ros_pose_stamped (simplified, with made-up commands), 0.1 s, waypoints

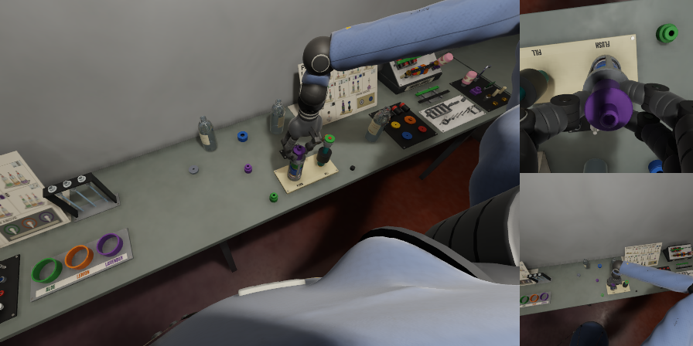R 591 -362 177, 0 2 -100, 10 100 2, 23, tips 0 -24 175, 15 22 177, -15 20 177. Base. Head -21 57. Camera 119 -32 890, 51 -19 -84, -36 -93 0
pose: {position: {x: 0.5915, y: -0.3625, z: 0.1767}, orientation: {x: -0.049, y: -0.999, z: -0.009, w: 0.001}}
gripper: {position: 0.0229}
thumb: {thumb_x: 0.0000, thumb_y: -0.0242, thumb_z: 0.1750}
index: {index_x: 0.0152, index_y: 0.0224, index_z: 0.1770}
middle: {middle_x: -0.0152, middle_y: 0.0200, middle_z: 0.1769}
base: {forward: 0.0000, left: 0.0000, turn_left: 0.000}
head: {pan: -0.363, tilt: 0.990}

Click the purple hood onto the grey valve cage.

pose: {position: {x: 0.5906, y: -0.3631, z: 0.1791}, orientation: {x: -0.050, y: -0.999, z: -0.007, w: 0.002}}
gripper: {position: 0.0089}
thumb: {thumb_x: 0.0000, thumb_y: 0.0080, thumb_z: 0.1600}
index: {index_x: 0.0152, index_y: -0.0049, index_z: 0.1668}
middle: {middle_x: -0.0152, middle_y: -0.0058, middle_z: 0.1668}
base: {forward: -0.0001, left: 0.0007, turn_left: 0.000}
head: {pan: -0.360, tilt: 0.989}
